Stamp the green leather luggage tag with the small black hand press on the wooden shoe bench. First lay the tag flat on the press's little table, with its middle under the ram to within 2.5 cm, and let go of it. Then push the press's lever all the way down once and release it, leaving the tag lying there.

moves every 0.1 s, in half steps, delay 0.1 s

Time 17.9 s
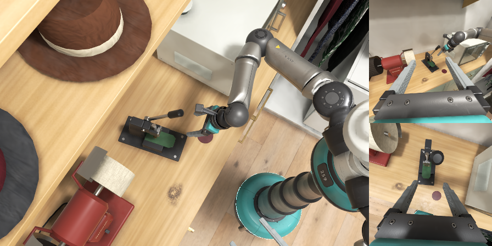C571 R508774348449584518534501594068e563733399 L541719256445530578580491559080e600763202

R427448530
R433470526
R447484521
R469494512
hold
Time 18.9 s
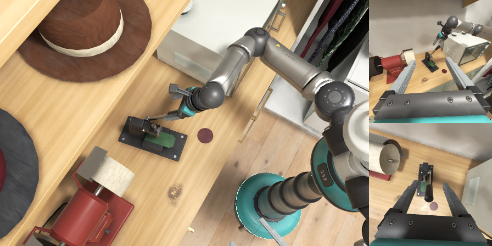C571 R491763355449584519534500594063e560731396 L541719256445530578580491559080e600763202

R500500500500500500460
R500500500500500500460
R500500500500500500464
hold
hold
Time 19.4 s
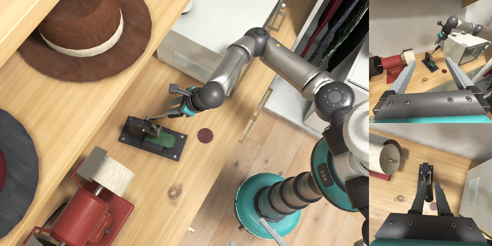C571 R491763355449584519534500594018e560731396 L541719256445530578580491559080e600763202

hold
hold
R510506497
R526516491
R539526486500500502500
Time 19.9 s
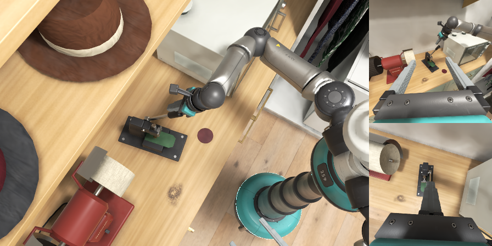C571 R492764354449584518534500594000e560731397 L541719256445530578580491559080e600763202

R549534481
R555544479502500504500
R557554479502500504500
R557562479502500504500
R551568481500500504500e508516502
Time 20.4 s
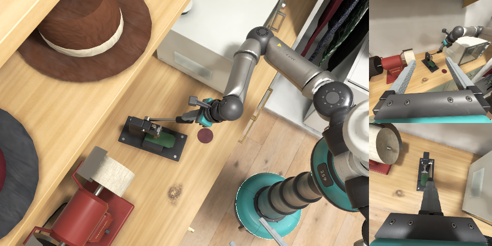C571 R505774349446582520535500594000e564735399 L541719256445530578580491559080e600763202

R545570482500500504500
R537568486
R531566488500500502500
R524558491
R518546493
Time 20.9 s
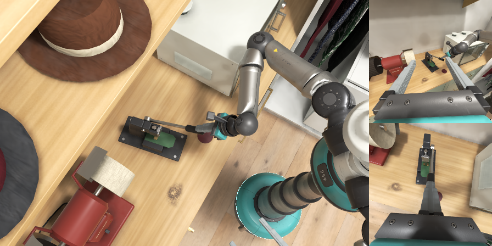C571 R517794345442578521535501594000e566743398 L541719256445530578580491559080e600763202

R512536495
R512538495
hold
hold
R506512498
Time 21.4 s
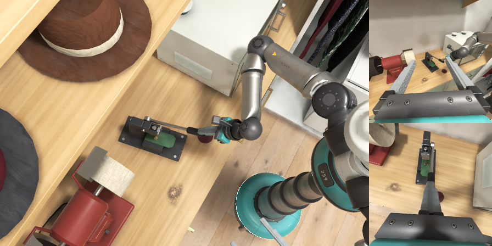C571 R517796345438576522536502593000e566744398 L541719256445530578580491559080e600763202

R498486500
R484454505499498490500
R471428512498500492500
R459422516498500492500
R451422519498500492500
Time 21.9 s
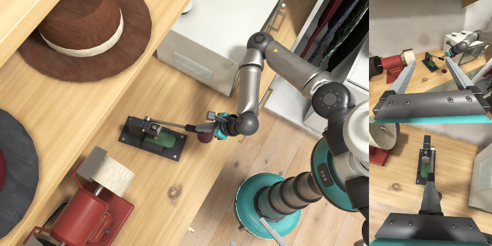C571 R514787346443579521535500594000e565739399 L541719256445530578580491559080e600763202

R443426521498500494500
R439432523498500494500
R443444521500500494500
R445454521500500496500
R455464516
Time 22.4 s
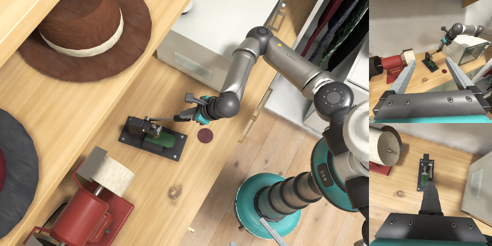C571 R500768351448583519535500594000e562733398 L541719256445530578580491559080e600763202

R465474514
R480486507
R492494502
hold
R500500500500500500500
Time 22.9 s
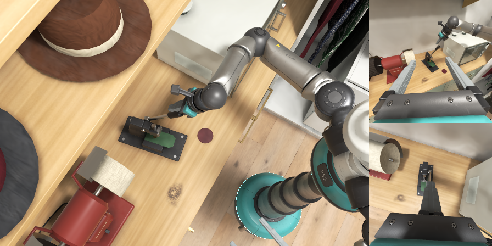C571 R492763354449584519535500594000e560731396 L541719256445530578580491559080e600763202

R502498500500500500540
R514488495500500500540
R528476491500500500540
R541470486500500500540e502486504
R551472481500500500540e502484504
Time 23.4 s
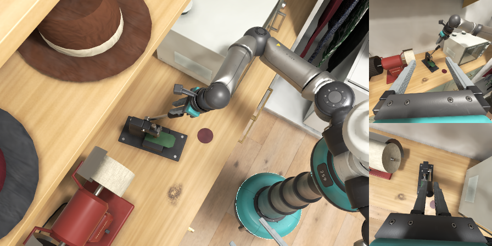C571 R497759353449584519534500594025e560730397 L541719256445530578580491559080e600763202

R561480477500500500540e500488502
R567488476500500498540e500488502
R563492479500500498532e500476500
R555492479e498474500
R547496483e498478500
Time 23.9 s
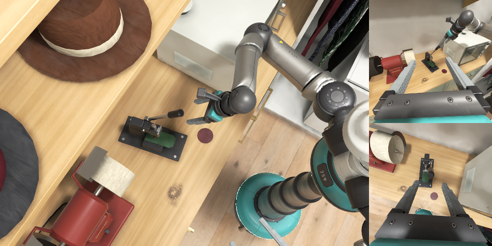C571 R512755347448584519534500594066e560726397 L541719256445530578580491559080e600763202

R535498488e496484498
R518498493e496490498
R506500498e502496500
Re502498500
hold
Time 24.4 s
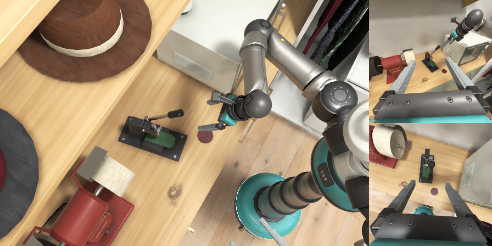C571 R519754344449584519534500594080e560722397 L541719256445530578580491559080e600763202

hold
hold
hold
hold
hold
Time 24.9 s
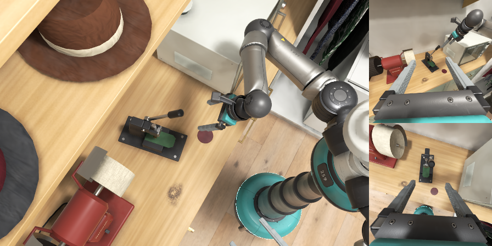C571 R519754344449584519534500594080e560722397 L541719256445530578580491559080e600763202

hold
hold
hold
hold
hold
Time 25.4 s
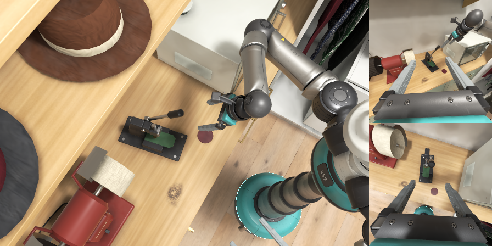C571 R519754344449584519534500594080e560722397 L541719256445530578580491559080e600763202

done
